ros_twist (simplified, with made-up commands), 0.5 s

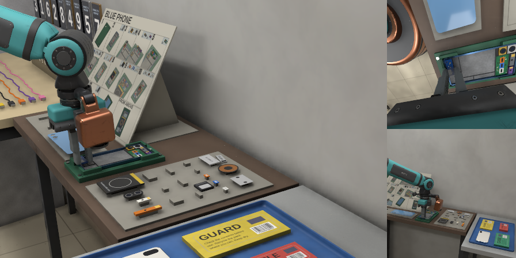R 395 -371 34, 0 0 -100, 96 -27 0, 15. Camera -235 -1386 504, 64 68 -34, 71 -70 -6

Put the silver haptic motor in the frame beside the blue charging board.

twist: {linear: {x: -0.001, y: 0.000, z: 0.004}, angular: {x: 0.00, y: 0.00, z: 0.00}}
gripper: {position: 0.030}
